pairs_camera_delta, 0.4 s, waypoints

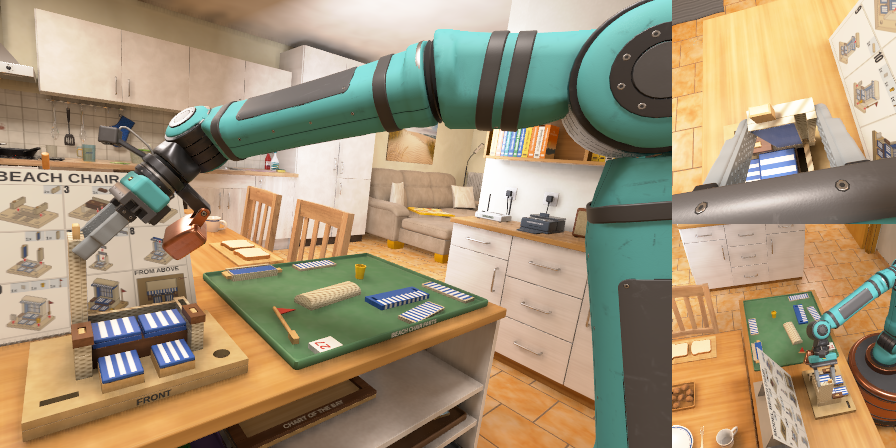R -353 27 504, -62 72 -31, -61 -20 77, 55. Base. Camera 1136, 9 -98 -18

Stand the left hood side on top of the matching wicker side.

position x=+0 y=+1 z=+0 rotation rx=+0.0 ry=+0.2 rz=-0.5 grip=+10 | base forward=+0 left=-1 turn_left=+0.0
